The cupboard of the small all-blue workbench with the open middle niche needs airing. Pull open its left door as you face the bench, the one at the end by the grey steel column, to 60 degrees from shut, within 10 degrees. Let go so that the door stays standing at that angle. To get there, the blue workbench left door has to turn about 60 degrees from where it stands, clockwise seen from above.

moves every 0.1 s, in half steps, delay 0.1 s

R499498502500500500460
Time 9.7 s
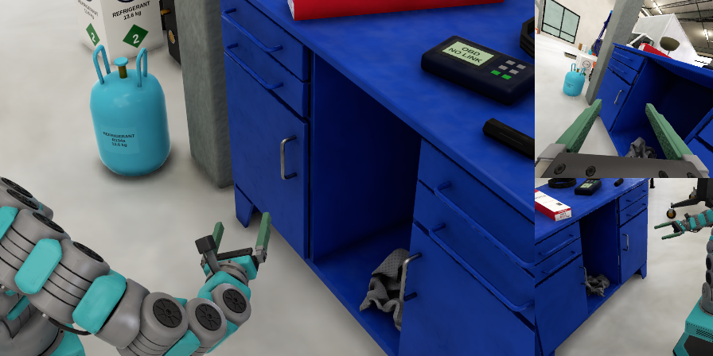C539 R480744521512507599594468490080e424703442

R502506520497504503500
R504516549491510508500
R506522575488516511500
R508530590487520515500
R508534597486520517500
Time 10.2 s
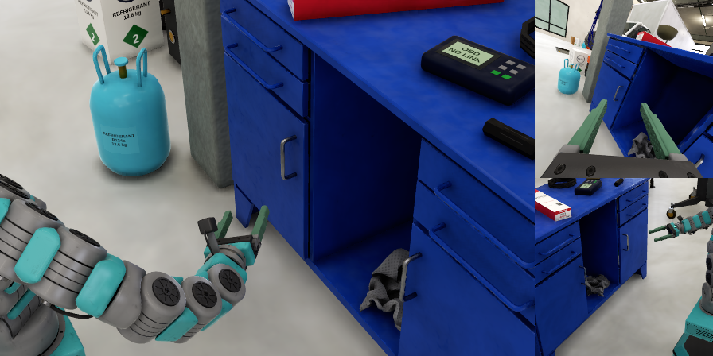C539 R482748533520514597595474484056e423701448

R508532597485520516500
R506530596485522516500
R506532596485522516500
R504532597485522516500
R507532594483522516500
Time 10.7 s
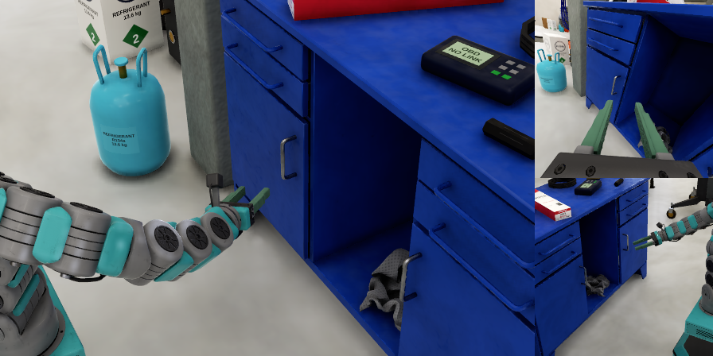C539 R485758560535530589594486468040e423701462

R506532598485522516500
R506534596485522516500
R503532591485520514500
R503528587485520514500e534526580
R506528581485522514500e535502598
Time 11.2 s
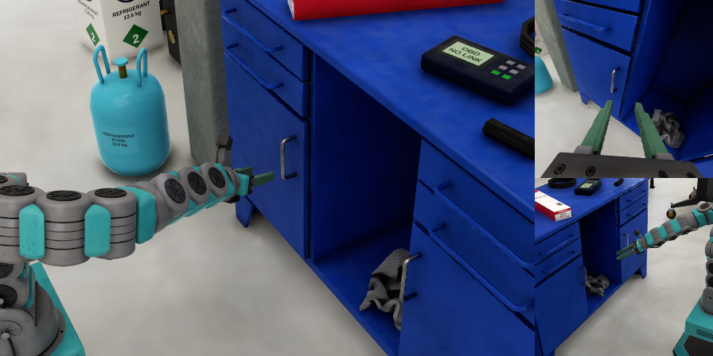C539 R487768588545550574587495451040e434709484

R506528581488522513500e529484609
R506530581488520513500e525468625
R510532583488520513500e517452648
R509532586488520513500e506452659
R508528578488520511500e496468643
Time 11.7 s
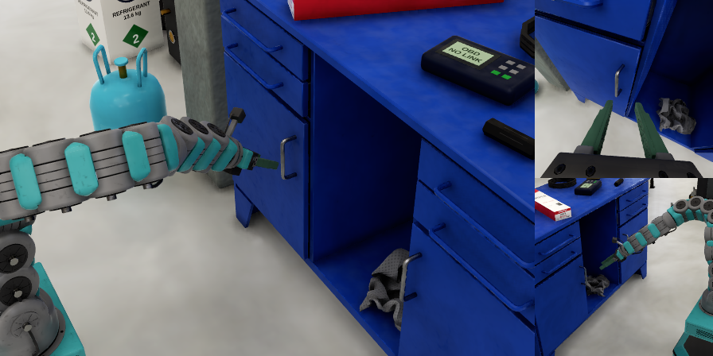C539 R490777611549565559577500436040e440698522

R505524560491516508500e490482614
R504508535497508503500e493492563
Re499500518
hold
hold
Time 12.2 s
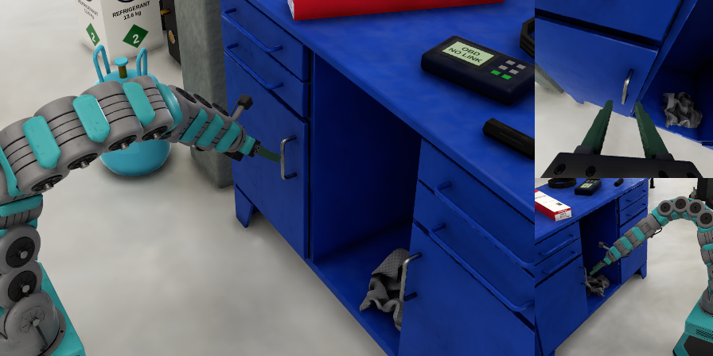C539 R491781620550569552572500431040e438695537

hold
hold
hold
R499498498
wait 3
R514518515
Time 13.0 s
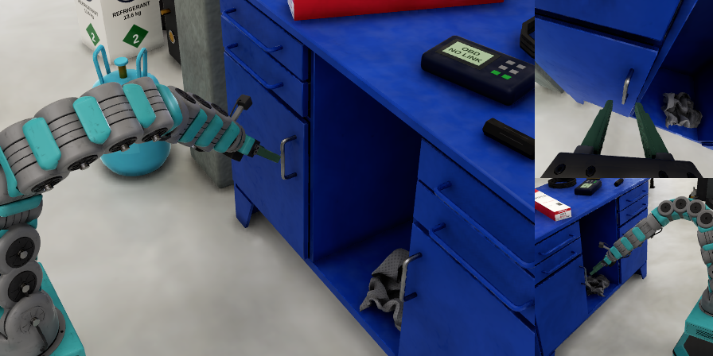C539 R491781620550569553572500431040e438695537

R529538530500502500500
R534542531
R532532526
R525530522
R518522518
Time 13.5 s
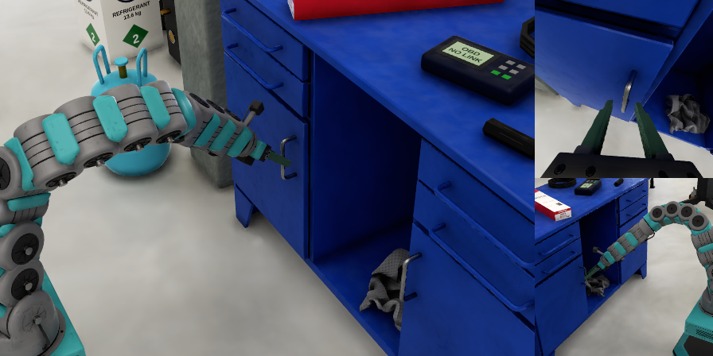C539 R497790626550569552572500431040e444703546

R512508508
hold
hold
hold
R500498500500500500460
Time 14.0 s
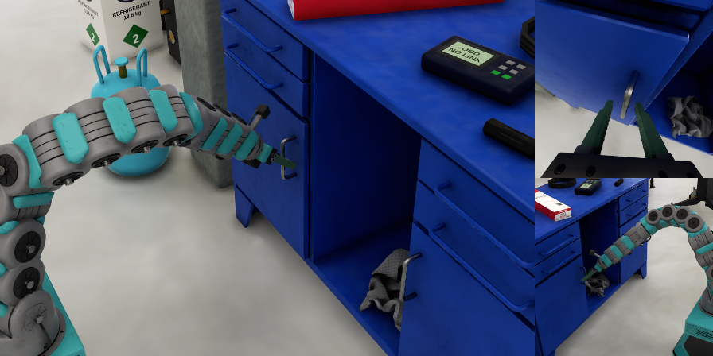C539 R500793629550569552572500430040e446706548

hold
hold
hold
R499498498
hold
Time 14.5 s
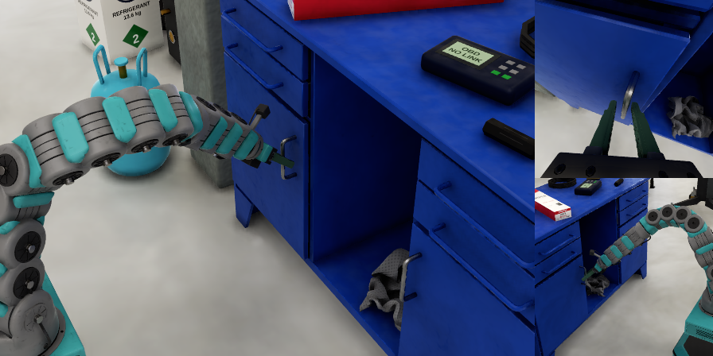C539 R500793629550569552572500430023e445706549

hold
hold
hold
hold
R485498493500504500500
R469498486500508500500
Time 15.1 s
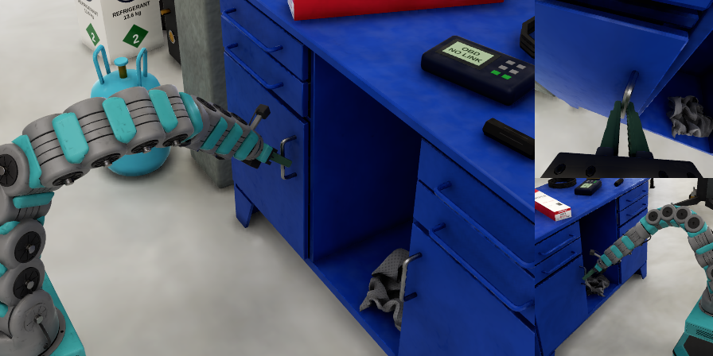C539 R499793628551569551571500429010e445707547

R453498482500510500500
R443498480500510500500e481506481
R429498478500510500500e474496490
R419496479499512502500e467490498
R411498483499512502500e461486511
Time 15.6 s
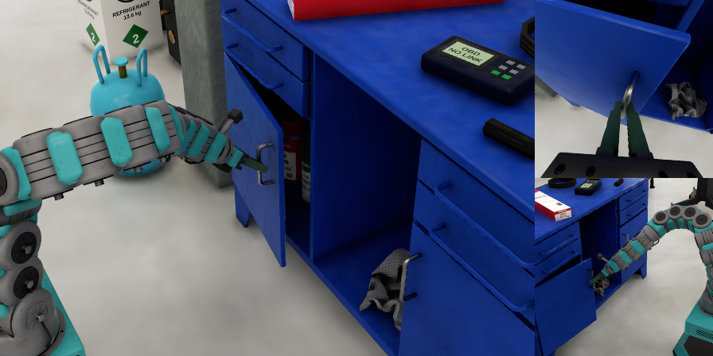C539 R482793622558569544561500421010e439709541

R409496489499510502500e456478522
R408498493499510502500e453480530
R409498497500510500500e454488534
R411498504500510500500e448484547
R410498508499510502500e447490549
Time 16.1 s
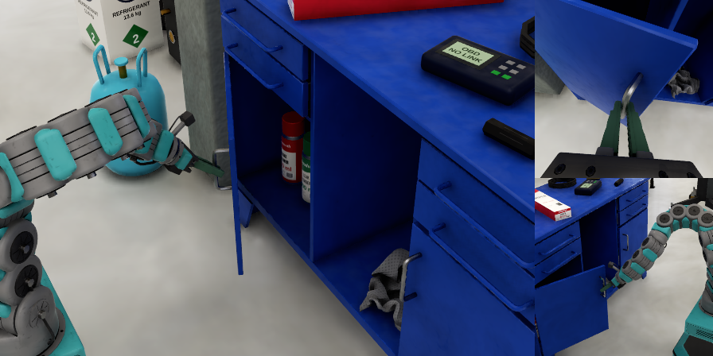C539 R459793620562568538552500415010e429706547

R410498514498510501500e443492556
R411498519498510499500e439492563
R411498523500510500500e438498565
R414498528500510500500e428494570
R414498534500510500500e426496571
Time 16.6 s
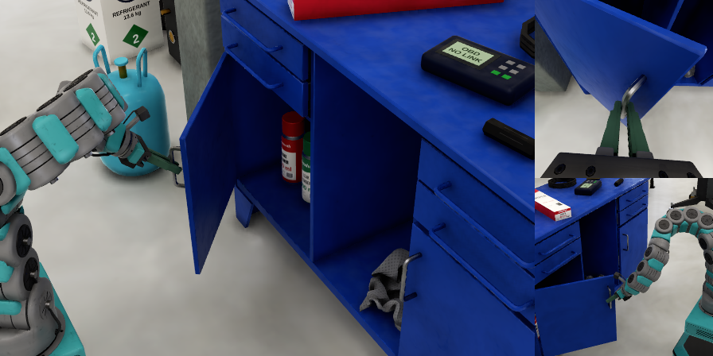C539 R434793625566569530541500409010e413704562

R417498537500510500500e429504568
R428498537500510500500e422494564
R439498536500508500500e424492558
R451498531500506500500
R463498526501504498500
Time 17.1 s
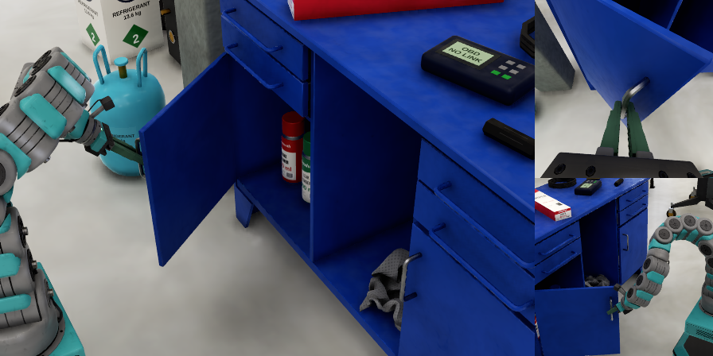C539 R414793634568569523532500405010e393703580

R481498515
hold
hold
R500498500500498500518
hold
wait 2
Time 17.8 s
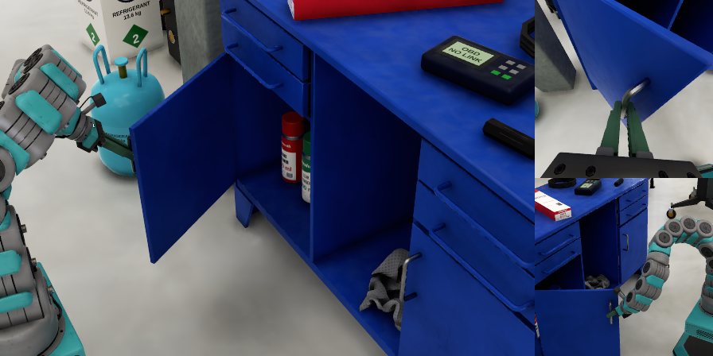C539 R410793637569569522530500405010e387704584

hold
hold
R496496499
R485482495
R470468489
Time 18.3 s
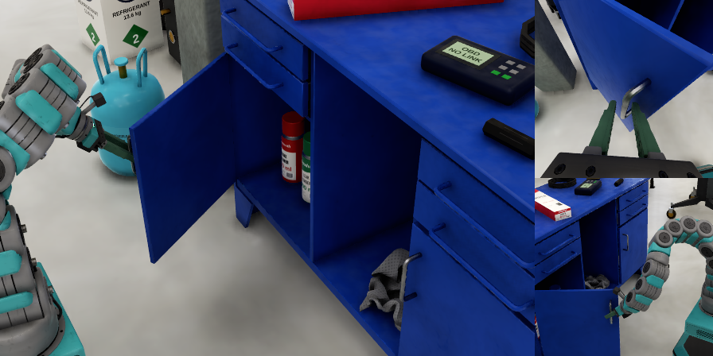C539 R410792637569569522531500405028e387703583

R455454484
R445442481
R442438478
R443442480e460466486
R451448483e451456489
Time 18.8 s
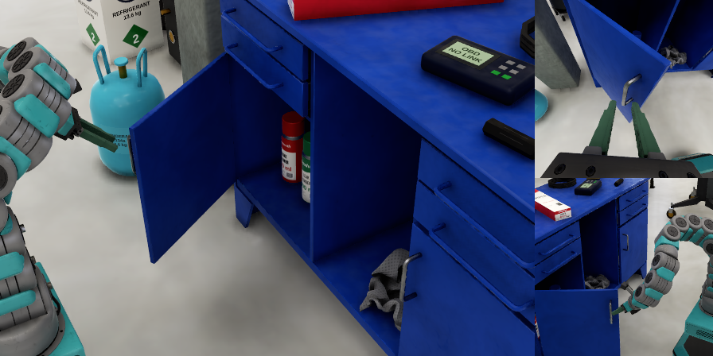C539 R397780633569569523531500405028e381697579

R462460486e454460492
R480478492
hold
hold
R500500500
